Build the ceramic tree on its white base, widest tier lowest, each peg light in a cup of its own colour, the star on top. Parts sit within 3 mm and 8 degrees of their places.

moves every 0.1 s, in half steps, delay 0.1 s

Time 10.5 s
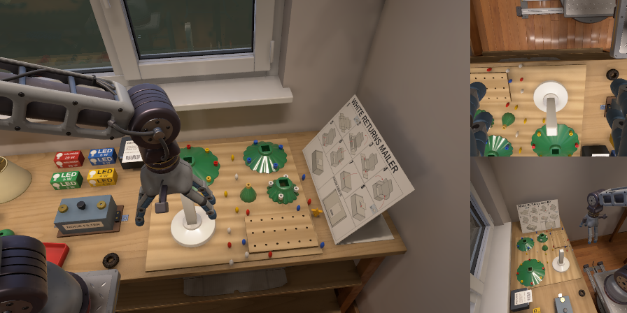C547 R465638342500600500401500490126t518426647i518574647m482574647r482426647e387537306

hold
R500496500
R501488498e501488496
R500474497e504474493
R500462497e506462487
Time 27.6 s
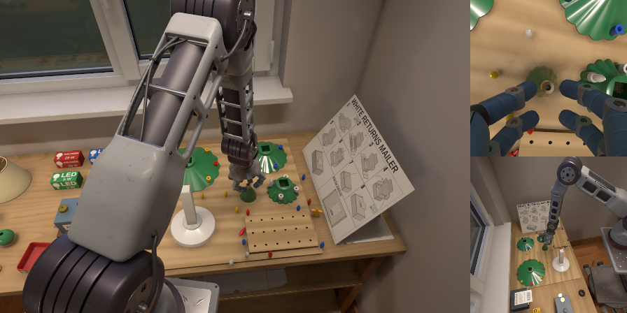C547 R503702409512595529597482517023t518481647i518519647m482519646r482481646e489549374

R477510461517534506500
R480510460517536506500
R482510457518534505500
R483512455518534505500
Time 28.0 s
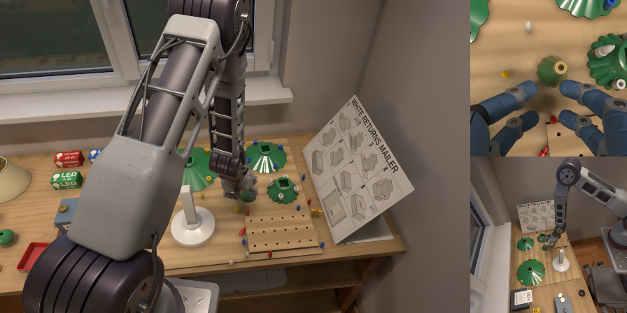C547 R499703401516592537599486494023t518481647i518519647m482519646r482481646e489551376

R486514452520534506500
R491514453521532504500
R496514451521532502500
R500514453522532500500
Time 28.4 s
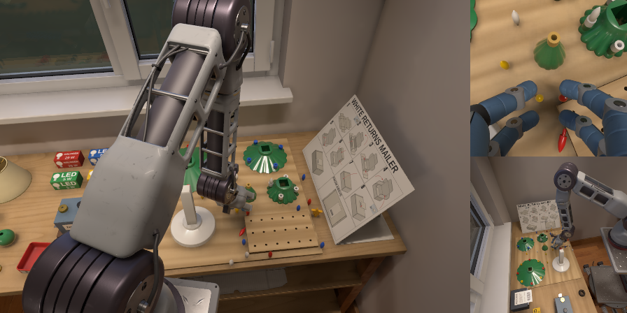C547 R497706392523586545595492469023t518481647i518519647m482519646r482481646e489559380

R503516454525530499500
R506518462523526498500
R507520474516520499500
R504520484512512499500
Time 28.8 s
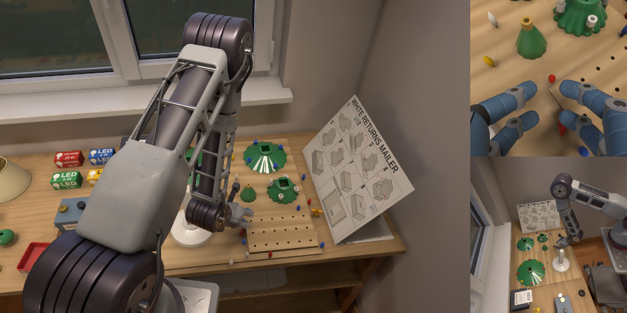C547 R498709383532579553586499449023t518481647i518519647m482519646r482481646e491573384

hold
hold
hold
hold
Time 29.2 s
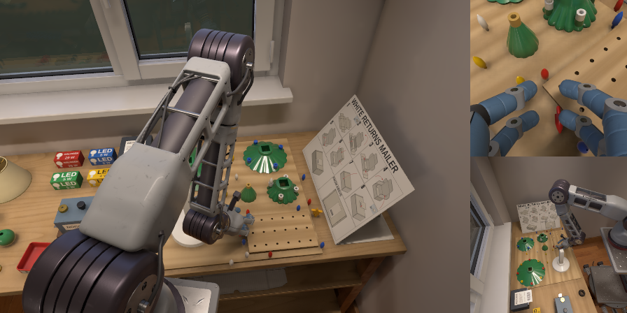C547 R498711382535576554584500446023t518481647i518519647m482519646r482481646e491577385

R500516500
R500530500498498499500
R500534500
R500528500
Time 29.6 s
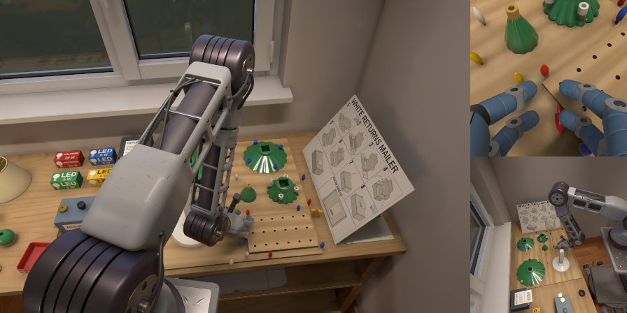C547 R498715382534577554585499447023t518481647i518519647m482519646r482481646e492582386

R500518500
hold
hold
hold
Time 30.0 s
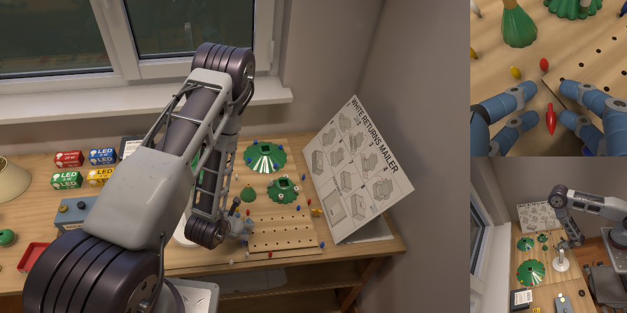C547 R498718382534577554585499447023t518481647i518519647m482519646r482481646e492584386

hold
hold
hold
hold
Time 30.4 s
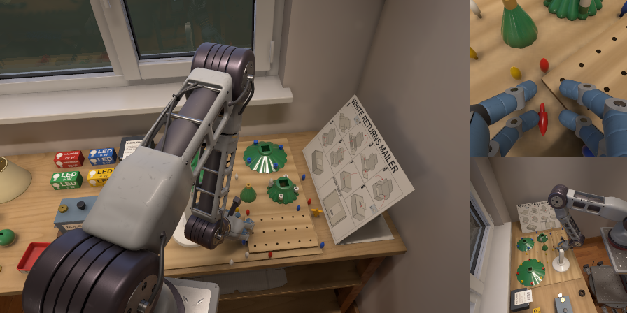C547 R498717382534577554585499447023t518481647i518519647m482519646r482481646e492584386

hold
R500500500499500502500
R503498499495496504500
R503494499490494506500
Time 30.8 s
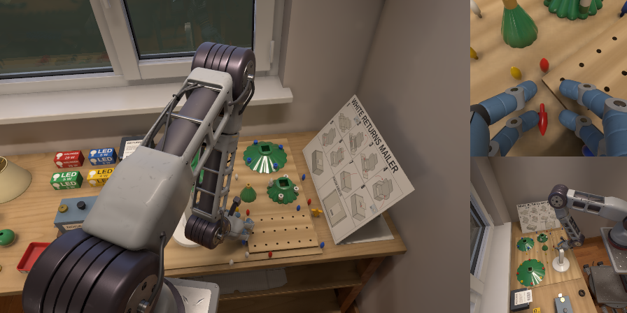C547 R498717382533578554585500448023t518481647i518519647m482519646r482481646e493583385

R502490496487492507500
R503488495484490510500
R505488489480486512500
R508484488476486512500
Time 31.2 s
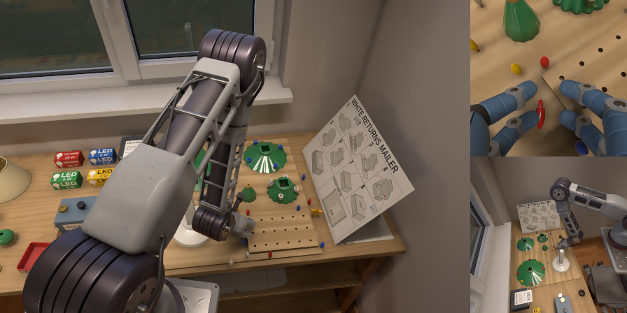C547 R499715381524585546589500454023t518481647i518519647m482519646r482481646e498573381

R508482484474484511500
R509480482473482513500
R509480482471482512500
R508478484469484511500
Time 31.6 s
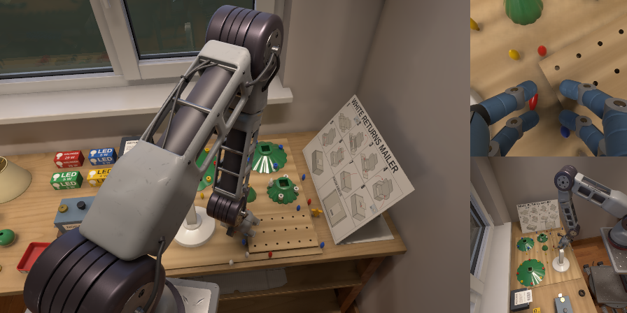C547 R500712377511594531594500465023t518481647i518519647m482519646r482481646e503560373

R508478484469484511500
R508480484470482510500
R506484488469482509500
R505492491471484508500
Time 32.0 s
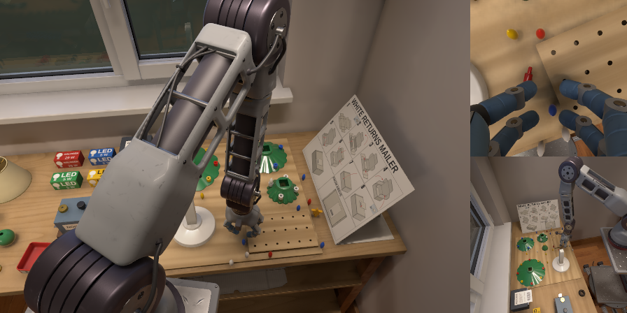C547 R501708373502599511597500477023t518481647i518519647m482519646r482481646e502551369

R503502495479488505500
R499510497487492503500
R498510499
R498506499497500501500
